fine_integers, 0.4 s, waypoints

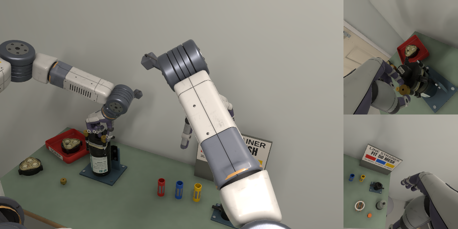R 514 -216 474, 0 0 -100, 100 0 0, 96, tips 15 -12 123, 21 106 124, 4 106 125, -13 107 122, -28 104 102. L 567 229 210, 0 0 -100, 9 -100 0, 12, tips 15 -27 124, 15 -66 125, 6 -43 74, -10 -40 66, -22 -39 60. Camera 13 -544 875, 66 55 -52, 67 -74 6
51360,-21579,47364,22196,22212,-22,9600,1495,-1203,12307,2111,10563,12424,395,10632,12533,-1254,10667,12163,-2813,10435,10223,56652,22905,20976,-31377,-1412,-8,1230,1535,-2739,12433,1548,-6616,12543,643,-4322,7374,-960,-3997,6590,-2153,-3895,5968

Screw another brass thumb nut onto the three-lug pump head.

51341,-21599,47353,22179,22236,-11,9600,1492,-1200,12307,2112,10562,12425,393,10631,12533,-1256,10666,12164,-2815,10435,10224,56644,22855,20826,-31172,-4088,-5,0,1955,-6360,10893,2187,-3108,10925,643,-4322,7074,-960,-3997,6290,-2053,-3895,5669
